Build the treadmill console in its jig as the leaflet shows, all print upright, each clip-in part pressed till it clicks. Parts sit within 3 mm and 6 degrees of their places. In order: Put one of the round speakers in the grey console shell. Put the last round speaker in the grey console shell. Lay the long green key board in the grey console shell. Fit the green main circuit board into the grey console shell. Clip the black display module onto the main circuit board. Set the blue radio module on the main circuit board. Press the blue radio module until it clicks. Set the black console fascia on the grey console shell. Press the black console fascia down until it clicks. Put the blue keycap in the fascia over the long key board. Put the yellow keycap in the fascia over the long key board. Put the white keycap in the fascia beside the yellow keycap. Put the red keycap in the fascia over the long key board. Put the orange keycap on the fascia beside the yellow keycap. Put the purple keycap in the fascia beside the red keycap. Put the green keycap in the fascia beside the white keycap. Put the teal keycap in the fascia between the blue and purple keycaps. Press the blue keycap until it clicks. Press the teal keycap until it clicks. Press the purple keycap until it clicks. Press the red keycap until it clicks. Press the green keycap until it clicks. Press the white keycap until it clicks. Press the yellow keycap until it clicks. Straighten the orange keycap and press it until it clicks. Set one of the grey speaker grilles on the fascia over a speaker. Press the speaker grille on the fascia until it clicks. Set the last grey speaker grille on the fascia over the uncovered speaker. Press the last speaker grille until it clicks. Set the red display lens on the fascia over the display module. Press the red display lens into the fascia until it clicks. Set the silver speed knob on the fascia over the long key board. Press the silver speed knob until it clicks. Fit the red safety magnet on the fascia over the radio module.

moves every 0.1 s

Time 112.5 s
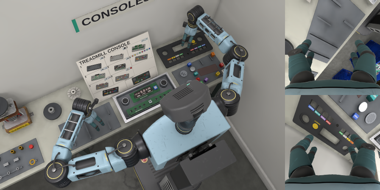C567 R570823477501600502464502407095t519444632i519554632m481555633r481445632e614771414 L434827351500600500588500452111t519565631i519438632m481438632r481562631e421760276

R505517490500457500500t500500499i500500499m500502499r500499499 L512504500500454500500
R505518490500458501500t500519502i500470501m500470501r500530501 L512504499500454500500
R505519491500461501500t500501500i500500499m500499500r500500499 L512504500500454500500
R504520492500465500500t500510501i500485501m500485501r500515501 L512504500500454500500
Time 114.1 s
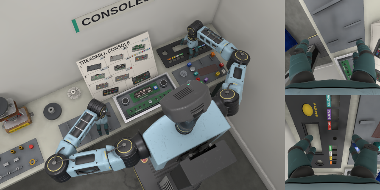C567 R573845472499600502543502410095t519445631i519555631m481555631r481445632e619777410 L450833351500600500483500599112t519566631i519434631m481434631r481566631e420763282

L511504500500456500500
L510503500500459500500
L509503499500465500500
L507502499500472500500
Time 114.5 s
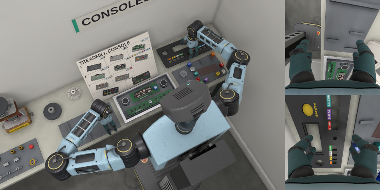C567 R573844472499600502543502410095t519445631i519555631m481555631r481445632e619777410 L453834352500600500440500580112t519566631i519434631m481434631r481566631e420765284

L504501499500482500500
hold
L501500499
hold
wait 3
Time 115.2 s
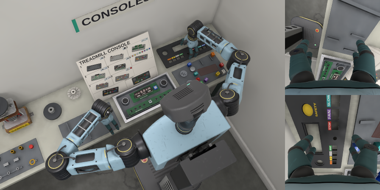C567 R573844472499600502543502410095t519445631i519555631m481555631r481445632e619777410 L454835352500600500431500573112t519566631i519434631m481434631r481566631e420766284

R500508500
R501516501
R501522501499500500500
R502522501
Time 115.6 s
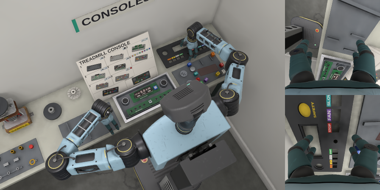C567 R573850472499600501543501410095t519445631i519555631m481555631r481445632e617778410 L454835352500600500431500573112t519566631i519434631m481434631r481566631e420766284

R501519500
R501516499
R500510498
hold
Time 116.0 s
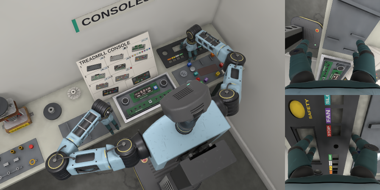C567 R573855472499600501543501410095t519445631i519555631m481555631r481445632e615781410 L454835352500600500431500573112t519566631i519434631m481434631r481566631e420766284

hold
Rt500505500i500494500m500494500r500505499
Rr500510499
Rt500505500
Rt500505500i500494500m500494500r500505500
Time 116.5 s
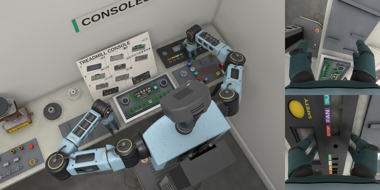C567 R573855472499600501543501410087t519449631i519552631m481552631r481452631e615781410 L454835351500600500431500573112t519566631i519434631m481434631r481566631e420766284

Rt500502501i500497501m500497501
Rt500510500i500483501m500483501r500515500
Rt500520499i500466498m500466498r500532497
R500501500t500531496i500451491m500451491r500547489
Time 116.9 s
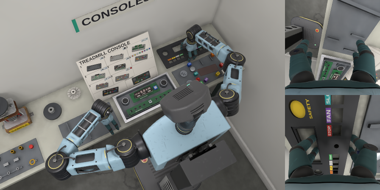C567 R573855472500600500543501410078t519455631i519549631m481549631r481455631e615781410 L454835351500600500431500573112t519566631i519434631m481434631r481566631e420766284

Rt500522498i500461495m500461495r500537494
Rt500513500i500472499m500472499r500525498
R500499500t500508500i500480500m500480500r500518499
R500490500t500505501i500485501m500485501r500513500
R500478500t500504501i500487501m500487501r500511500
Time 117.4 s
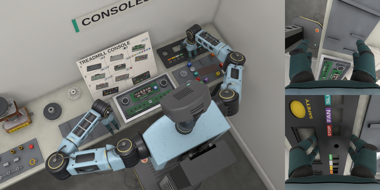C567 R573854472499600500543501410079t519454631i519548631m481549631r481455631e615781410 L454835352500600500431500573112t519566631i519434631m481434631r481566631e420766284

R501466500m500486501r500512500
R501460498t500511500i500480500m500479500r500521499
R502459495t500520499i500468497m500468497r500533496
R502463488t500527497i500459493m500458493r500542491 L500500499
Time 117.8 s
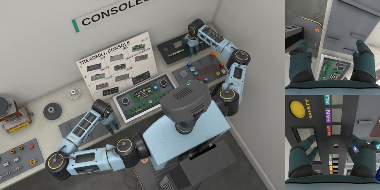C567 R573841472499600501543501410077t519454631i519547632m481548632r481454631e619777410 L454835351500600500431500573112t519566631i519434631m481434631r481566631e420766284

R507472472t500525497i500460493m500459493
R511481455t500523498i500462494m500462494r500538493
R515490440t500520499i500466496m500465496r500534495
R516496432t500517499i500470497m500470497r500529496
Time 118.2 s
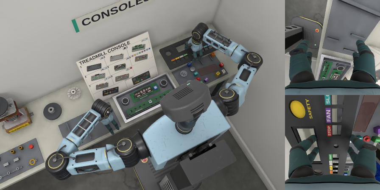C567 R577835457499600502543502410077t519455631i519548632m481548632r481455631e631772405 L454835352500600500431500573112t519566631i519434631m481434631r481566631e420766284

R511498428t500515500i500473498m500473498r500527497
R504498427t500514499i500475498m500474498r500525497
R490497429t500513500i500476499m500475499r500524498
R476495433
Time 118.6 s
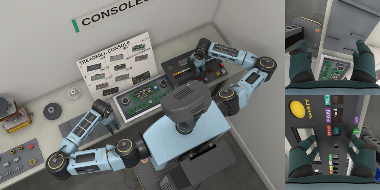C567 R577834432499600502543502410078t519454631i519548632m481548632r481455631e643767395 L454835352500600500431500573112t519566631i519434631m481434631r481566631e420766284

R460494442r500525498e491506509
R449493450499499501500
R442492458t500515500i500474498m500474498r500527497
R438491462499498500500
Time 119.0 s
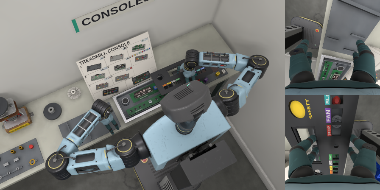C567 R559832416499600502543502410078t519454631i519548632m481548632r481455631e637771400 L454835352500600500431500573112t519566631i519434631m481434631r481566631e420766285

R437491464
R436491465
R437491465500499501500
R437491465
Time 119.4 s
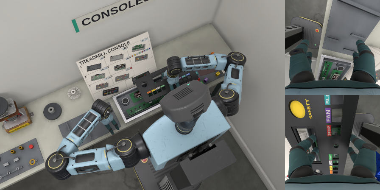C567 R537829404500600501545501410078t519454631i519548632m481548632r481455631e616780410 L454835352500600500431500573112t519566631i519434631m481434631r481566631e420766285

R437491465
R439493466500499501500
R446500470
R456510475500498501500
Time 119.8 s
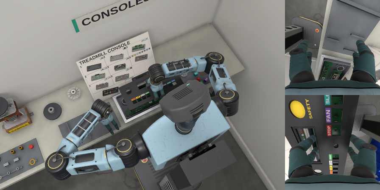C567 R516828393500600501545501411078t519454631i519548632m481548632r481455631e591785413 L454835351500600500431500573112t519566631i519434631m481434631r481566631e420766284

R472522483
R486529491
R496528497
R501522500
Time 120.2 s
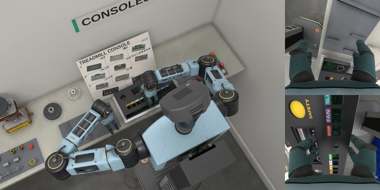C567 R510837390500600501546501411078t519454631i519548632m481548632r481455631e583789410 L454835351500600500431500573112t519566631i519434631m481434631r481566631e420766284

R502512500
hold
R501501500
hold
hold
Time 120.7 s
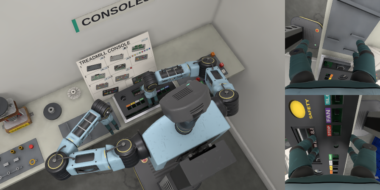C567 R510839390499600501546501411078t519454631i519548632m481548632r481455631e584790410 L454835351500600500431500573112t519566631i519434631m481434631r481566631e420766284

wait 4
R502498500
hold
hold
hold
R502501500
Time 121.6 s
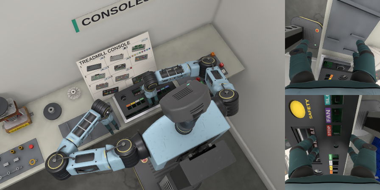C567 R510839390499600501546501411078t519454631i519548632m481548632r481455631e584790410 L454835351500600500431500573112t519566631i519434631m481434631r481566631e420766284

R504503500
R505505499501501500500
R505504499
R504504499
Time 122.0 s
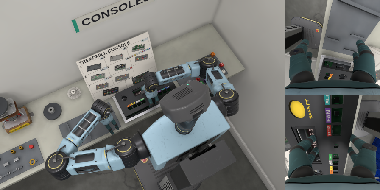C567 R511840390499600501546502411078t519454631i519548632m481548632r481455631e585790410 L454835351500600500431500573112t519566631i519434631m481434631r481566631e420766284

R504504500
R503507500
R502509499
R501511499
